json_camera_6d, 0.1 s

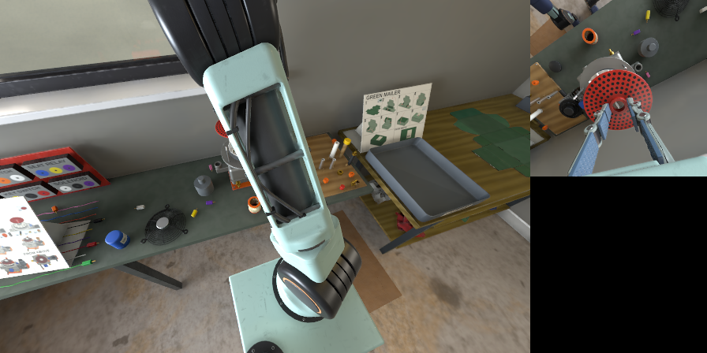R -115 -210 701, -1 46 89, -100 3 -2, 37. Base. Camera 1539, 0 -61 -79
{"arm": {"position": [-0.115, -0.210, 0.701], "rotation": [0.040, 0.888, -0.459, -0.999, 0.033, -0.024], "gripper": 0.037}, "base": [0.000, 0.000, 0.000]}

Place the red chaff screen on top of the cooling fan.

{"arm": {"position": [-0.088, -0.203, 0.721], "rotation": [0.040, 0.887, -0.460, -0.999, 0.035, -0.020], "gripper": 0.027}, "base": [0.000, 0.000, 0.000]}
